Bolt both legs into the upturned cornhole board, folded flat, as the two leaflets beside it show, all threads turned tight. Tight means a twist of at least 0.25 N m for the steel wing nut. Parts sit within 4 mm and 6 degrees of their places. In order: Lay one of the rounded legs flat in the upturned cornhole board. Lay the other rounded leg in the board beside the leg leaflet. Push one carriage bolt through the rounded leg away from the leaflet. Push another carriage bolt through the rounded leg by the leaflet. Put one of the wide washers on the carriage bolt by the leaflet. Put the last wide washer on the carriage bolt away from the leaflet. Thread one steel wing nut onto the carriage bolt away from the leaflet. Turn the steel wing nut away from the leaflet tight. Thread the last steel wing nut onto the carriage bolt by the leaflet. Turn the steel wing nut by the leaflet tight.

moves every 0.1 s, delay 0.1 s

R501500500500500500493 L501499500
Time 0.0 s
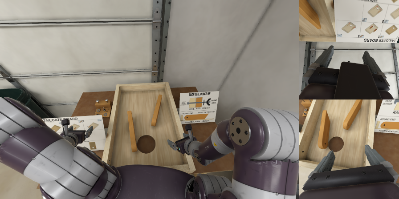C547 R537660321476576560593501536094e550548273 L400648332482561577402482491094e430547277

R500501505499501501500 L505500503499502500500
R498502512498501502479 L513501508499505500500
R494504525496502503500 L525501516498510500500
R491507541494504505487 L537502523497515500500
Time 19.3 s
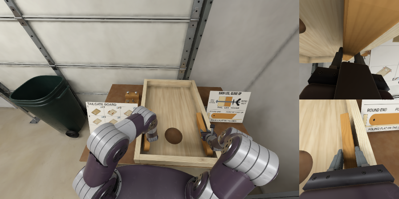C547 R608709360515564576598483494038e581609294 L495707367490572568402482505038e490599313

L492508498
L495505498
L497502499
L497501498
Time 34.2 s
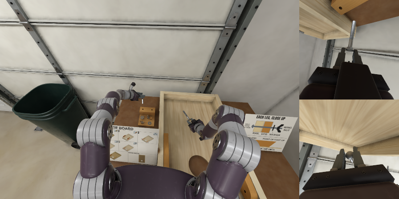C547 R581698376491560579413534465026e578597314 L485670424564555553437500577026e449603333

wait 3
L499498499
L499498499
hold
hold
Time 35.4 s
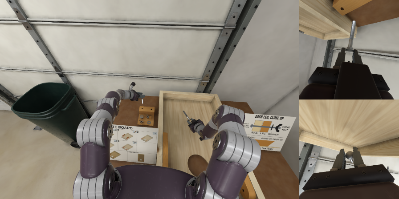C547 R582698375492561579413534465026e581596310 L485670423565555553437500577026e453603330

B470461499
B467456499
B464452500
B461450500
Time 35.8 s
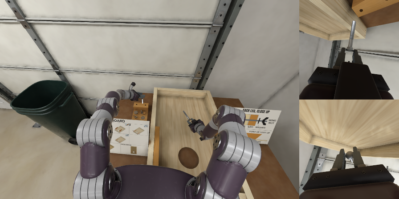C547 R581698376491560579413534464026e581597311 L485670423565555553437500577026e452603331

R500499499 B460448499
B461449499
B462451500
B465455500
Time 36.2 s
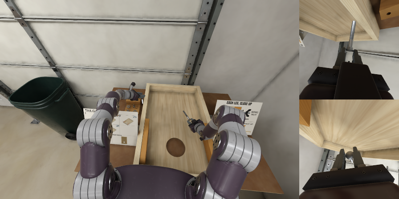C547 R581698376491560579413534464026e580597311 L485670424564555553437500577026e452603331

L498499500 B469459499
B473465499
B479473500
B485480500
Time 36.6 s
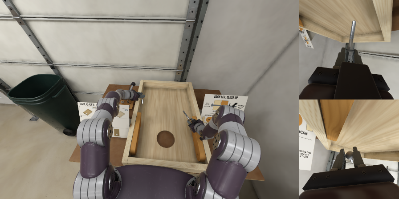C547 R581698377491560579413534464026e577597314 L484670424564555553437500577026e449603334

B492488500
hold
hold
hold
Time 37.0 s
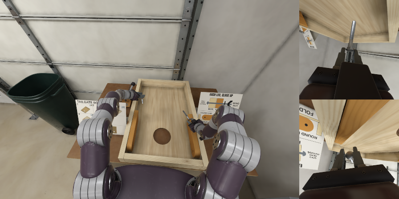C547 R580698377491560579413534464026e577597314 L484670424564555553437500577026e449603334

hold
hold
hold
hold
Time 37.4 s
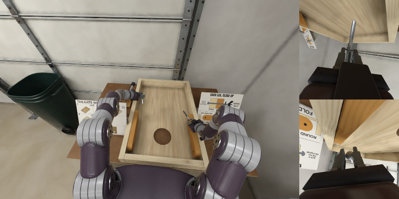C547 R581698376491560579413534464026e578597313 L485670424564555553437500577026e450603333

hold
hold
hold
R506498494502498499500 L495498491497499500500
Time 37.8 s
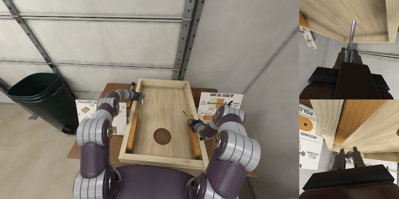C547 R581698376491560579413534464026e578597313 L485670424565555553437500577026e450603333

R514498488503496498500 L490498481494499500500
R527497479505492496500 L482497467489498500500
R537497471507489494500 L474496456484496499500
R542499465508488493500 L468499449481495499500
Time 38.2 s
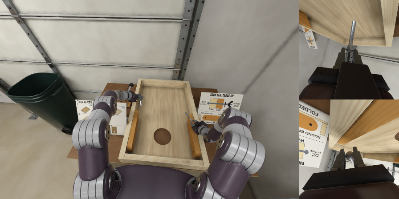C547 R588698371487557581417539460026e586598309 L480670416563560549435507575026e448596330

R544503462508487492500 L465504447480494499500
R543507460507486492500 L462508448481492498500
R541509458507486491500 L460512450482490498500
R539513457506486490500 L459515452482488497500
